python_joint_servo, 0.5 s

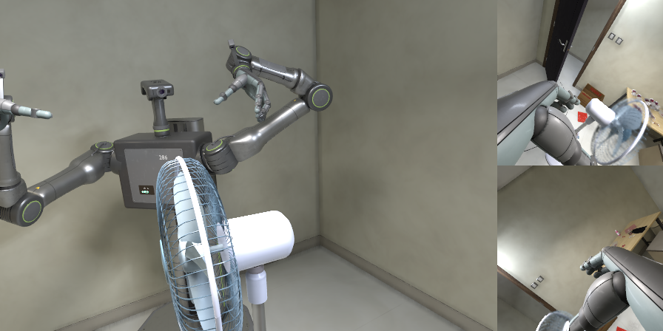R joints 79 15 96 48 -80 90, 706 51 1404, 6 98 -17, 100 -5 4, 114, tips 18 -13 147, 25 124 148, 5 125 149, -15 125 145, -33 123 122. L joints 71 133 135 -62 96 -31, 296 413 1369, 78 -28 -56, -17 -96 24, 114, tips 18 13 147, 25 -124 148, 5 -124 149, -15 -125 145, -33 -123 122. Torso joints 628. Camera 1268 730 1460, -92 -28 -26, -27 96 -7
right.servo_j([1.381, 0.257, 1.677, 0.830, -1.396, 1.563])
right.gripper.move(0.114)
right.move_thumb(0.018, -0.013, 0.147)
right.move_index(0.025, 0.124, 0.148)
right.move_middle(0.005, 0.125, 0.149)
right.move_ring(-0.015, 0.125, 0.145)
right.move_little(-0.033, 0.123, 0.122)
left.servo_j([1.246, 2.319, 2.360, -1.090, 1.681, -0.548])
left.gripper.move(0.114)
left.move_thumb(0.018, 0.013, 0.147)
left.move_index(0.025, -0.124, 0.148)
left.move_middle(0.005, -0.124, 0.149)
left.move_ring(-0.015, -0.125, 0.145)
left.move_little(-0.033, -0.123, 0.122)
torso.move(0.628)

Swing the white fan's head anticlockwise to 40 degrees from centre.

right.servo_j([1.383, 0.259, 1.675, 0.832, -1.395, 1.564])
left.servo_j([1.223, 2.324, 2.338, -1.075, 1.670, -0.549])
